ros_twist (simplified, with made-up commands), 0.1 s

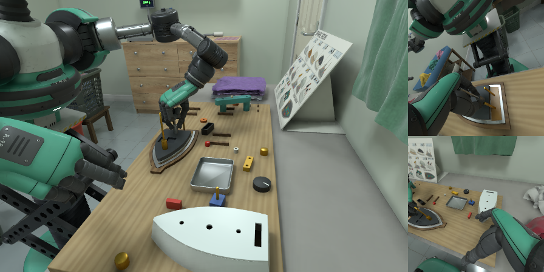R 419 -288 153, -17 57 -80, 98 2 -20, 96, tips 15 -9 124, 24 102 126, 7 103 125, -10 40 66, -21 39 60. L 444 44 70, -5 1 -100, 90 43 -4, 1, tips 17 -35 124, 16 -58 125, 7 -44 71, -10 -40 63, -21 -39 56. Base. Camera 669 -532 364, -21 85 -48, 98 21 -4

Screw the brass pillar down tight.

right_twist: {linear: {x: 0.000, y: 0.000, z: 0.000}, angular: {x: 0.00, y: 0.00, z: 0.00}}
right_gripper: {position: 0.096}
right_thumb: {thumb_x: 0.000, thumb_y: 0.000, thumb_z: 0.000}
right_index: {index_x: 0.000, index_y: 0.000, index_z: 0.000}
right_middle: {middle_x: 0.000, middle_y: 0.000, middle_z: 0.000}
right_ring: {ring_x: 0.000, ring_y: 0.000, ring_z: 0.000}
right_little: {little_x: 0.000, little_y: 0.000, little_z: 0.000}
left_twist: {linear: {x: 0.000, y: 0.000, z: 0.000}, angular: {x: 0.03, y: 0.00, z: -0.56}}
left_gripper: {position: 0.000}
left_thumb: {thumb_x: 0.002, thumb_y: -0.015, thumb_z: -0.010}
left_index: {index_x: 0.005, index_y: 0.016, index_z: -0.010}
left_middle: {middle_x: 0.000, middle_y: -0.001, middle_z: -0.016}
left_ring: {ring_x: 0.000, ring_y: 0.000, ring_z: -0.014}
left_little: {little_x: 0.000, little_y: 0.000, little_z: 0.000}
cmd_vel: {linear: {x: 0.000, y: 0.000}, angular: {z: 0.00}}
